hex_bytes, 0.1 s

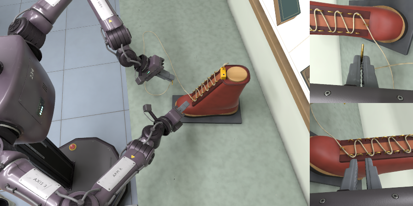R 41 936 538, 59 31 75, 49 -87 -2, 12. L -9 925 666, 77 64 -5, -64 77 2, 3. Base. Camera 1103, -7 86 51, 100 8 0

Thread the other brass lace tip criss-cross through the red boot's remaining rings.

82C7B3897800800800E377A87FA8E889F7FC816FF2800800800
